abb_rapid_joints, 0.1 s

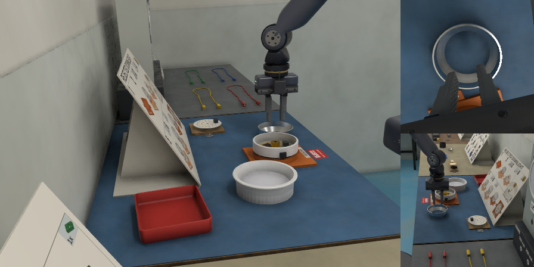R joints 52 41 97 0 42 61, 319 -329 883, 0 0 -100, -92 39 0, 27. Torso joints 526. Base. Camera 961 537 1225, -40 -85 -34, -90 44 -5
MoveAbsJ [51.8,40.8,97.3,0.1,41.8,60.8], vmax, fine, tool0;
g_MoveTo 27.1;
Set_torso [525.9];
Set_base [0.0,0.0,0.0];

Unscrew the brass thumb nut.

MoveAbsJ [45.1,37.9,98.8,0.1,43.2,50.0], vmax, fine, tool0;
Set_base [0.1,0.0,0.0];
